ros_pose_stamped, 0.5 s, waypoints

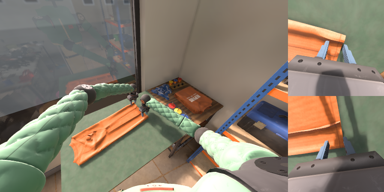R 747 -149 41, -3 5 -100, 47 -88 -6, 44. L 923 -57 41, -2 5 -100, 47 -88 -5, 43. Base. Head -12 43. Camera 149 -20 879, 71 -15 -69, -20 -98 0
right_pose: {position: {x: 0.7474, y: -0.1492, z: 0.0409}, orientation: {x: -0.970, y: -0.243, z: 0.007, w: 0.027}}
right_gripper: {position: 0.0435}
left_pose: {position: {x: 0.9234, y: -0.0567, z: 0.0408}, orientation: {x: -0.969, y: -0.244, z: 0.005, w: 0.027}}
left_gripper: {position: 0.0431}
base: {forward: 0.0000, left: 0.0000, turn_left: 0.000}
head: {pan: -0.203, tilt: 0.751}

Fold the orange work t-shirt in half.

right_pose: {position: {x: 0.7461, y: -0.1527, z: 0.0171}, orientation: {x: -0.971, y: -0.238, z: 0.004, w: 0.026}}
left_pose: {position: {x: 0.9211, y: -0.0618, z: 0.0169}, orientation: {x: -0.970, y: -0.240, z: 0.005, w: 0.027}}
head: {pan: -0.205, tilt: 0.751}
